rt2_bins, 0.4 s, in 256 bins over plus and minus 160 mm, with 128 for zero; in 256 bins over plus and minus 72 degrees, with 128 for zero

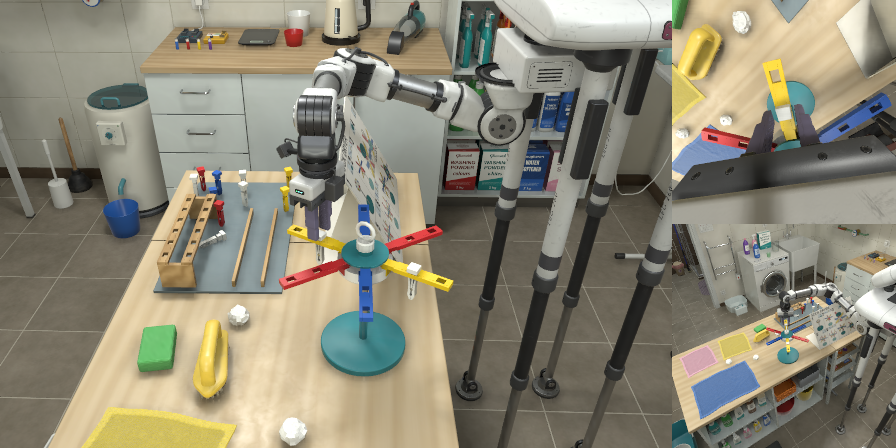R 672 339 1112, 0 1 -100, -58 -82 -1, 30. Base. Camera 699 1242 1741, -5 -82 -57, -100 7 -1

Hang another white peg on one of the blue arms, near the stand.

0 128 128 166 128 128 128 185 128 128 128
